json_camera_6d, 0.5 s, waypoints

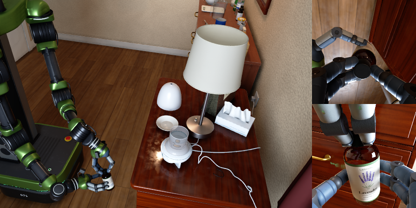R -251 391 1287, 100 -3 -1, 0 38 -93, 40, tips 0 -29 144, 12 28 145, -12 28 146. L -254 331 1262, 15 92 37, 98 -9 -18, 16, tips 0 16 143, 12 -17 146, -12 -17 146. Camera 1596, 7 -78 -62
{"right": {"position": [-0.251, 0.391, 1.287], "rotation": [-0.032, -0.925, -0.378, 0.004, 0.378, -0.926], "gripper": 0.040, "thumb": [0.000, -0.029, 0.144], "index": [0.012, 0.028, 0.145], "middle": [-0.012, 0.028, 0.146]}, "left": {"position": [-0.254, 0.331, 1.262], "rotation": [0.129, -0.391, 0.911, 0.980, -0.089, -0.177], "gripper": 0.016, "thumb": [0.000, 0.016, 0.143], "index": [0.012, -0.017, 0.146], "middle": [-0.012, -0.017, 0.146]}}

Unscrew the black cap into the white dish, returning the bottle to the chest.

{"right": {"position": [-0.250, 0.391, 1.286], "rotation": [-0.026, -0.925, -0.378, 0.006, 0.378, -0.926], "gripper": 0.025, "thumb": [0.000, 0.002, 0.133], "index": [0.012, 0.003, 0.137], "middle": [-0.012, 0.004, 0.138]}, "left": {"position": [-0.254, 0.332, 1.264], "rotation": [0.026, -0.384, 0.923, 0.990, -0.119, -0.077], "gripper": 0.001, "thumb": [0.000, -0.010, 0.130], "index": [0.012, 0.007, 0.135], "middle": [-0.012, 0.007, 0.135]}}
